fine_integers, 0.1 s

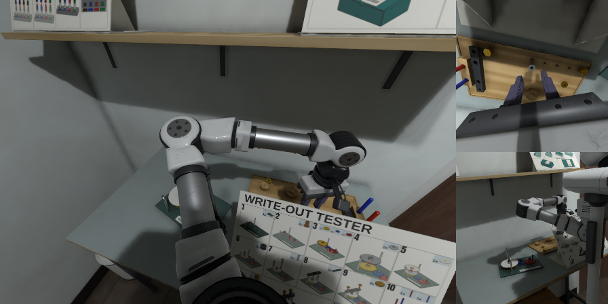R 572 -190 1037, 0 0 -100, -29 96 0, 36. Base. Camera 255 15 1474, 77 14 -63, 17 -98 0
57245,-19042,103712,-4633,31065,-40,3604,0,0,0

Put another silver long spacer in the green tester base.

57247,-19043,102712,-4626,31085,-22,3604,-19,-19,-1
